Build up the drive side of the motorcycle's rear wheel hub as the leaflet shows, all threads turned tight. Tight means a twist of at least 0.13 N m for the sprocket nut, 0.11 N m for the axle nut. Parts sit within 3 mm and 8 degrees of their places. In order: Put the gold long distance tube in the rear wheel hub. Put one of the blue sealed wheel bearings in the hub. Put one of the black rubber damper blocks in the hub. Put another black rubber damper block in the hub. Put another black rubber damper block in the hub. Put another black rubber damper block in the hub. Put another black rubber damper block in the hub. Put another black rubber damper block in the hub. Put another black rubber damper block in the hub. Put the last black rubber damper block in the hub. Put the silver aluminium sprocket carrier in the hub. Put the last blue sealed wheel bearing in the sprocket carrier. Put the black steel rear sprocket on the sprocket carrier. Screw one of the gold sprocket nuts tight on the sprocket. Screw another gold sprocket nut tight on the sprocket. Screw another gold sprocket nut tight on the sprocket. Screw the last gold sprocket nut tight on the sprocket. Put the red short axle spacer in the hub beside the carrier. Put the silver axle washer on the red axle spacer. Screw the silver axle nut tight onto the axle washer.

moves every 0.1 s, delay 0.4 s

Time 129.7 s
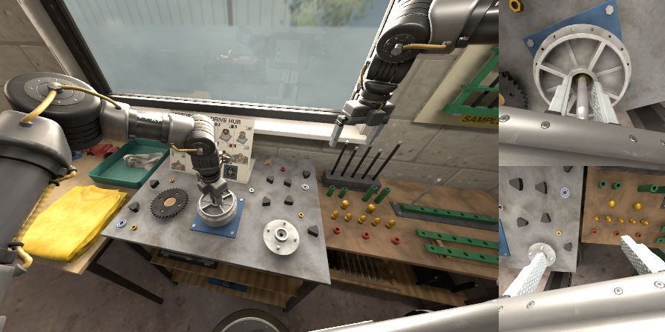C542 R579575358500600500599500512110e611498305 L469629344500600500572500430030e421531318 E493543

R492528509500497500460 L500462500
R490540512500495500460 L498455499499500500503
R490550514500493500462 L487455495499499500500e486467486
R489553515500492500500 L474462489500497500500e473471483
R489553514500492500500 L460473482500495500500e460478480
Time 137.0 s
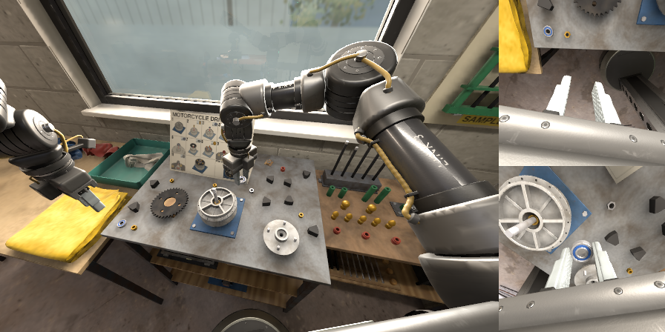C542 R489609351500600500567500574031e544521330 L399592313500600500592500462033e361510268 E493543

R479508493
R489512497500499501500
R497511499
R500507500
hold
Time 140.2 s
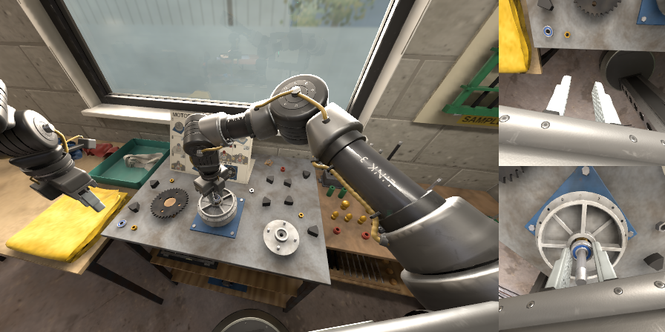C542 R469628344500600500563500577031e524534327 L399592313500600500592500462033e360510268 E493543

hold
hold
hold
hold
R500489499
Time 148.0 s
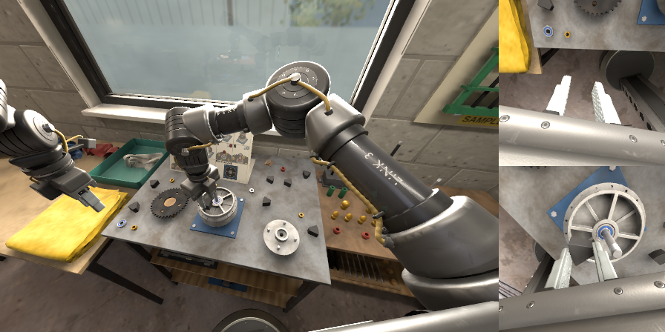C542 R464619335500600500555500583032e521529324 L399592313500600500592500462033e361510268 E493543

R500509499500501500500
R501512499
R501512500
R500511500
R499510501
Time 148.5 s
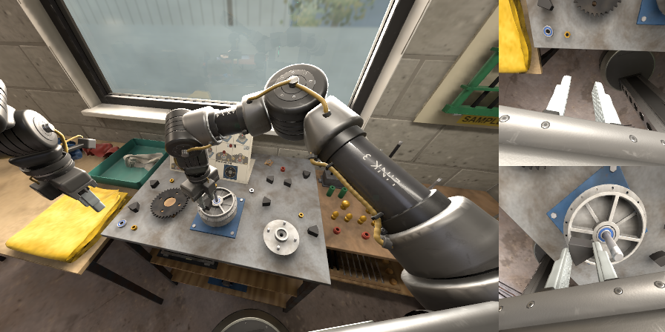C542 R464621335500600500556500583032e521530324 L399592313500600500592500462033e361510268 E493543

R499509500e496504499
R500508500e497502499
R500506500
R500504500
R500503500
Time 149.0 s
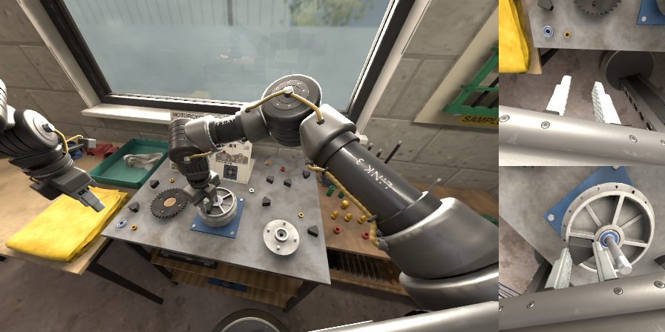C542 R463627335500600500556500583032e520534324 L399592313500600500592500462033e361510268 E493543

R500502500500500500510
R500501500500500500507
hold
hold
hold
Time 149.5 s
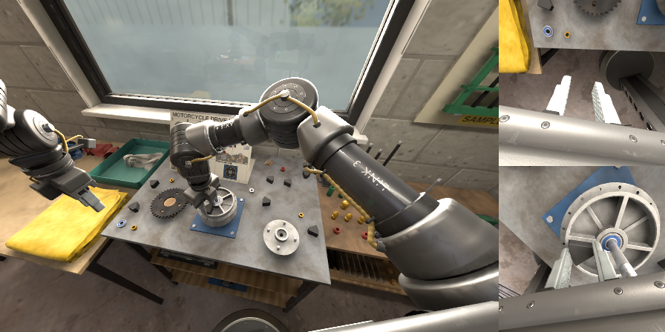C542 R463629335500600500556500583032e519535324 L399592313500600500592500462033e360510268 E493543

R501499500
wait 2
R500500500
hold
R500495499
R499485497
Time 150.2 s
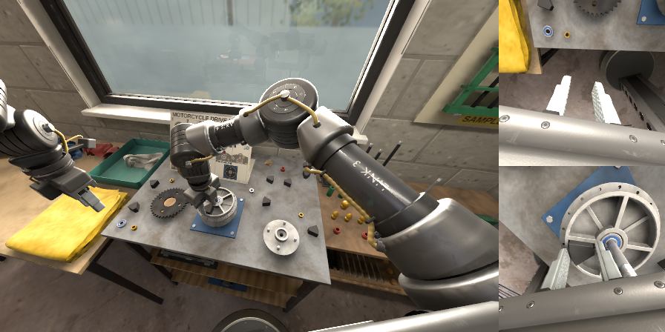C542 R463628335500600500556500583039e519534324 L399592313500600500592500462033e361510268 E493543

R498470497500497500500
R498456497500492500500
R501447500500486500511
R505444503500480500500
R514452511500476500500e513460490
R526466522500474500500
R535487531500473499500
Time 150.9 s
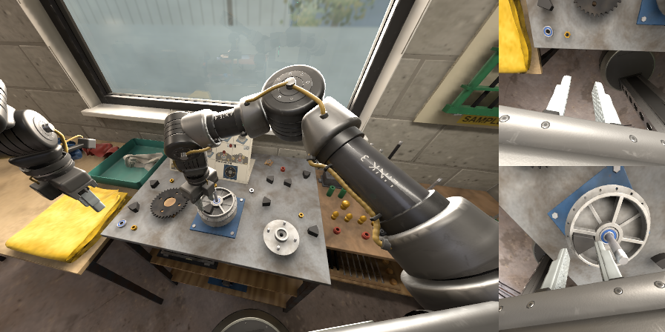C542 R463616334500600500550500587039e521524322 L399592313500600500592500462033e361510268 E493543

R540507535500471500500
R540521535499470500500
R540528535500470500500
R538529534500469500500
R538529533501469500500
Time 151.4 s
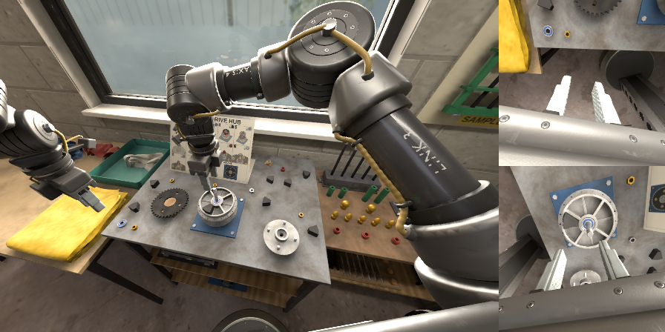C542 R473599344500600500510500599050e531511322 L399592313500600500592500462033e360510268 E493543

R539528533501469500500e520517513
R539528533501469500500e522525515
R538529533500469500500e522532516
R539529534500470500500e521534515
R538528533500472500500e518532512
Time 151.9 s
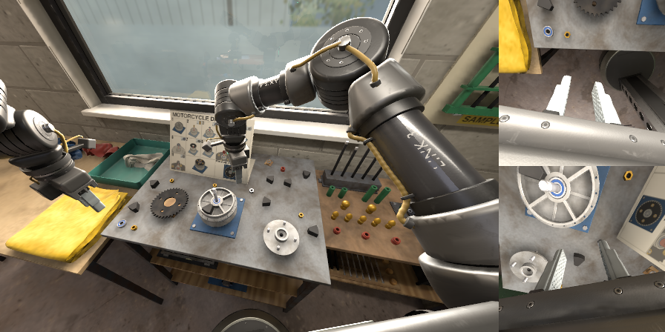C542 R493612360500600500459500591050e542518328 L399592313500600500592500462033e361510268 E493543

R537528532501473500500e516533510
R534527530501475500500e511534508
R532526528501478500500e507533506
R527525523501482500500e504531504
R520523517501486500500e501528502
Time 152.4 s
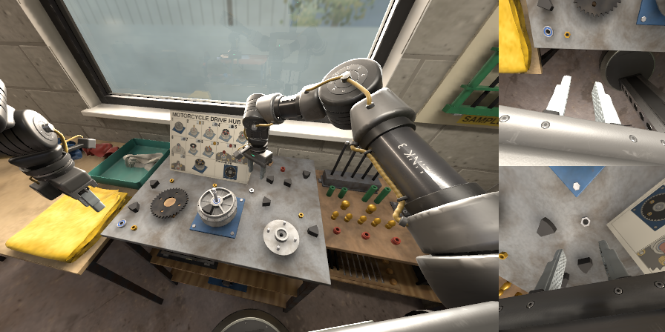C542 R513628378500600499417500556050e552534335 L399592313500600500592500462033e360510268 E493543

R512517510500491500500e498520502
Re498510501
R501502501
hold
hold
